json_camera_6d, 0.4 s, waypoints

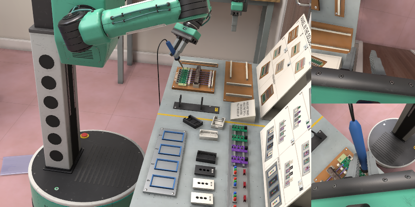R 75 -200 1741, -51 86 1, -68 -40 62, 16. L 346 -339 1902, -3 85 52, 16 -51 84, 32. Base. Camera 1621, 3 -85 -52
{"right": {"position": [0.075, -0.200, 1.741], "rotation": [-0.537, -0.308, -0.786, -0.675, -0.402, 0.618], "gripper": 0.016}, "left": {"position": [0.346, -0.339, 1.902], "rotation": [-0.987, -0.107, 0.122, 0.160, -0.511, 0.845], "gripper": 0.032}, "base": [0.000, 0.000, 0.000]}

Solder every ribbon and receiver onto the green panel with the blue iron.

{"right": {"position": [0.069, -0.197, 1.745], "rotation": [-0.536, -0.309, -0.786, -0.674, -0.404, 0.618], "gripper": 0.008}, "left": {"position": [0.346, -0.339, 1.903], "rotation": [-0.987, -0.110, 0.114, 0.154, -0.515, 0.843], "gripper": 0.032}, "base": [0.000, 0.000, 0.000]}
